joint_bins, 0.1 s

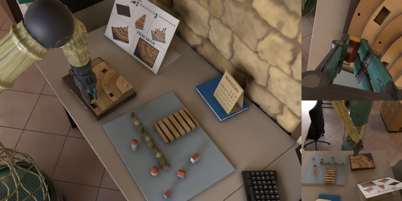R joints 124 6 30 114 -65 -31 -24, 621 -19 96, 0 0 -100, 99 15 0, 19. Torso joints 651. Base. Camera 427 -886 1217, 30 51 -81, 86 -51 0

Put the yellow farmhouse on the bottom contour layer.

127 127 127 128 127 130 129 0 128 128 128 128
